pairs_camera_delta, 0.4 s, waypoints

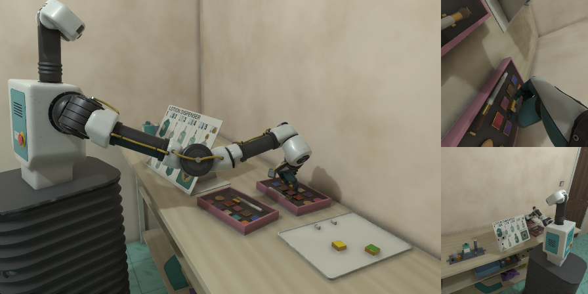R 258 142 1174, 41 78 47, -45 -28 85, 12, tips 14 28 124, 15 65 125, 7 44 63, -10 43 56, -22 42 51. Base. Camera 534, 1 -95 -30

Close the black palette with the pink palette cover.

position x=-2 y=+16 z=+4 rotation rx=-0.2 ry=-0.1 rz=+0.3 grip=-12 thumb thumb_x=+2 thumb_y=+17 thumb_z=-5 index index_x=+2 index_y=-16 index_z=-5 middle middle_x=+0 middle_y=+0 middle_z=+0 ring ring_x=+0 ring_y=+0 ring_z=+0 little little_x=+0 little_y=+0 little_z=+0 | base forward=+0 left=+0 turn_left=+0.0
